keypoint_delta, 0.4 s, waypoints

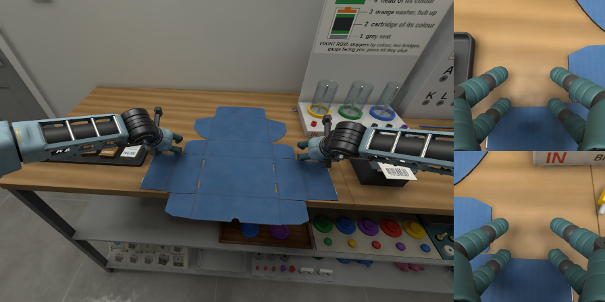R 273 485 487, 4 79 61, 100 0 -7, 40, tips 19 -28 131, 19 28 131, -19 28 131, -19 -28 131. L -196 485 521, 4 81 58, 100 0 -6, 40, tips 19 28 131, 19 -29 132, -19 -28 131, -19 28 131. Base. Camera 1351, 0 70 72, 100 0 0

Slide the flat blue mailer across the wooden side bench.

R498493478502519472493520473t500500500i500501500m500501500r500499500 L499496473493513481502512481t500500500i500500500m500499500r500500500 B499499500
